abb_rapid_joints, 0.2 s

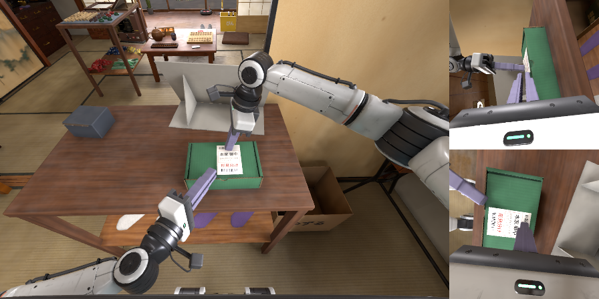R joints 76 16 -77 77 80 -85 -34, 526 -14 842, 2 20 -98, 100 3 3, 0. L joints 9 44 -69 130 126 47 -6, 412 39 850, 88 -46 -15, -16 2 -99, 9. Torso joints 311. Base. Head 0 50. Camera 147 0 1276, 64 0 -77, 0 -100 0
T_ROB_R: MoveAbsJ [76.3,16.4,-76.5,76.9,80.0,-85.4,-34.0], vmax, fine, tool0;
T_ROB_R: g_MoveTo 0.0;
T_ROB_L: MoveAbsJ [9.1,44.1,-68.7,130.1,126.0,46.9,-6.2], vmax, fine, tool0;
T_ROB_L: g_MoveTo 8.5;
Set_torso [310.9];
Set_base [0.0,0.0,0.0];
Set_head [0.0,50.0];

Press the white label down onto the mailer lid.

T_ROB_R: MoveAbsJ [77.2,18.6,-77.1,82.3,81.3,-85.7,-30.6], vmax, fine, tool0;
T_ROB_R: g_MoveTo 27.0;
T_ROB_L: MoveAbsJ [7.9,58.5,-64.1,134.1,123.3,37.6,5.2], vmax, fine, tool0;
T_ROB_L: g_MoveTo 9.3;
Set_base [0.0,-0.1,0.0];
Set_head [-0.2,49.9];
